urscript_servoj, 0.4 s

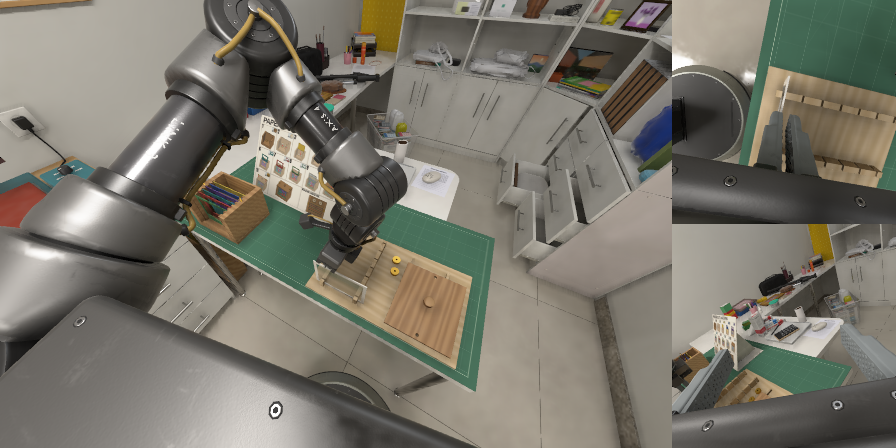R joints -39 57 65 132 -38 16 -89, 413 -438 383, 83 56 -7, 54 -83 -15, 110. L joints 113 0 -121 124 -69 8 105, 401 131 158, 6 29 -96, 98 -19 0, 6. Torso joints 707. Base. Head 18 49. Camera 124 24 645, 62 20 -76, 31 -95 0
servoj([-0.6774, 0.9952, 1.1295, 2.3053, -0.6570, 0.2867, -1.5463]) # right
rq_move(0) # right
servoj([1.9731, 0.0027, -2.1158, 2.1558, -1.1988, 0.1449, 1.8401]) # left
rq_move(242) # left
set_torso([0.707])
set_base([0.000, 0.000, 0.0000])
set_head([0.3173, 0.8606])

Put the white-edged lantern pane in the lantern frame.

servoj([-0.6774, 0.9950, 1.1290, 2.3038, -0.6570, 0.2880, -1.5473]) # right
servoj([1.9099, -0.0139, -2.1491, 2.1248, -1.1960, 0.0876, 1.8355]) # left
rq_move(221) # left
set_base([0.000, 0.000, -0.0002])
set_head([0.3160, 0.8610])
